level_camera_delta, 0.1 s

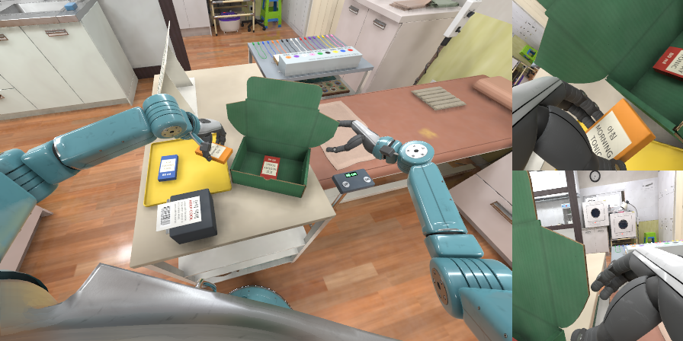R 237 434 438, -80 57 20, 3 -29 96, 53, tips 15 13 124, 21 81 125, 4 81 126. L -129 440 401, -1 100 0, -40 0 -92, 53, tips 16 -11 124, 21 -79 125, 4 -79 125. Base. Head 12 54. Camera 553, 0 81 59, 100 0 0

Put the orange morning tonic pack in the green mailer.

R500500500500500500499t500501500i500500500m500500500 L520497489499519499486t501489499i500507499m500504499 B500500500
